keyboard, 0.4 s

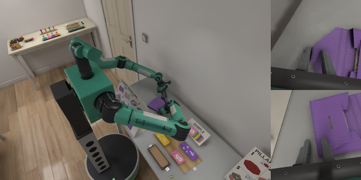R 111 1201 914, -50 77 38, 64 4 76, 24. L 190 1215 1090, 29 88 -37, -63 -12 -77, 24. Base. Camera 1234, -6 71 70, 100 8 0

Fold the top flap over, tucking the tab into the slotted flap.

L> a4 r6 s5
